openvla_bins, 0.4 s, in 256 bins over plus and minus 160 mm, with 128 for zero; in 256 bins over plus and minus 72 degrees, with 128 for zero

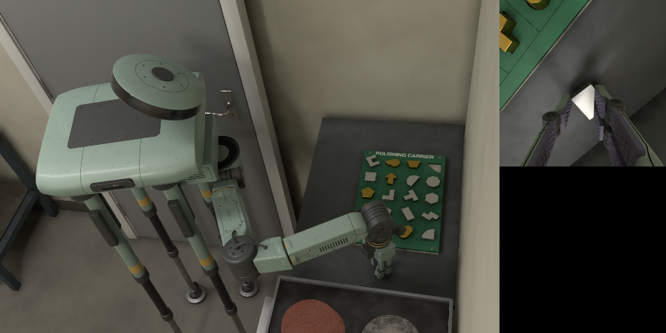R 370 283 1710, 19 62 76, 47 63 -62, 30. Base. Camera 1578, -19 -62 -76

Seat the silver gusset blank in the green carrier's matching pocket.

126 122 121 128 128 128 52 128 128 128
